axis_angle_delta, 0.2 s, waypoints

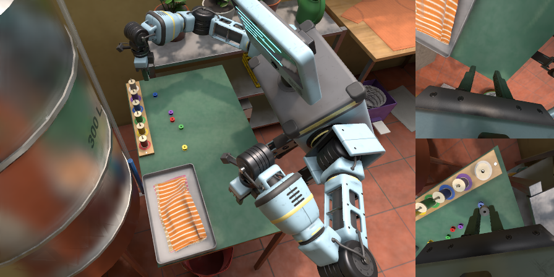R 589 -383 108, -1 0 -100, -24 -97 0, 21. L 380 272 164, 0 0 -100, -93 -36 0, 40. Base. Camera 588 579 983, -15 -54 -82, -96 27 0

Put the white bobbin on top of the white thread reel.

right position: 3.4 -1.5 0.0; rotation: -0.58 -0.81 -0.02 0.4; gripper: 1.9
left position: 0.0 0.0 0.0
base: 0.0 0.0 0.0
